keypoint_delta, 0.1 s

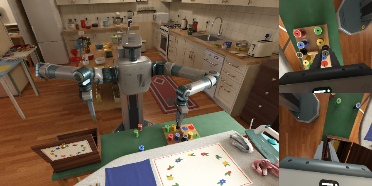R -307 597 725, 1 100 0, 29 0 -96, 20. L 261 773 809, 0 100 0, -15 0 99, 29. Base. Camera 1633, -2 54 84, 100 3 0

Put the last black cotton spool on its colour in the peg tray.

R500500500 L500502500501500495500500504 B500500500
